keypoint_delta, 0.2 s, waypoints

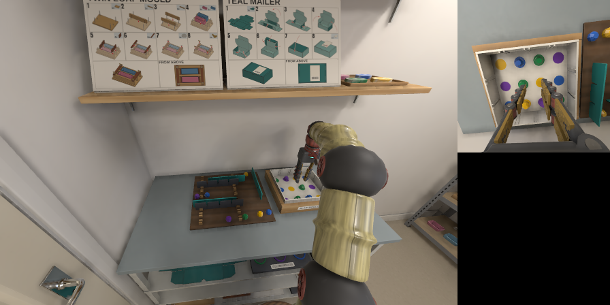R 386 582 623, -1 100 0, -100 -1 -4, 36. Base. Camera 707, 0 56 83, 100 0 0

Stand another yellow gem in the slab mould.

R407509444505500494496500505 B501500500
